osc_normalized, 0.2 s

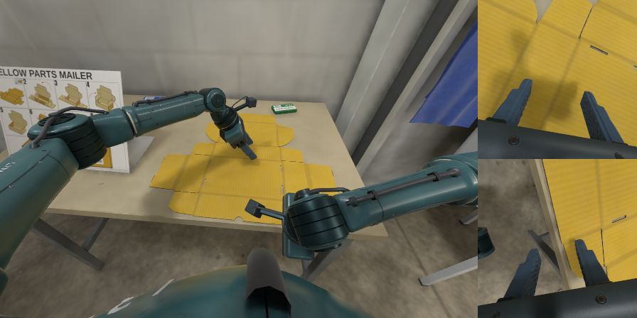R 332 -82 34, 41 -1 -91, 91 0 41, 45. L 588 19 49, 11 -53 -84, -98 -21 0, 63. Base. Head 6 44. Camera 111 8 459, 72 7 -69, 10 -99 0

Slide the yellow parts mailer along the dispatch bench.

[-0.010, 0.230, -0.034, 0.001, -0.137, -0.007, 0.18, 0.077, 0.053, -0.069, 0.002, 0.002, -0.221, -0.15, 0.000, 0.000, 0.000, 0.000, 0.000]
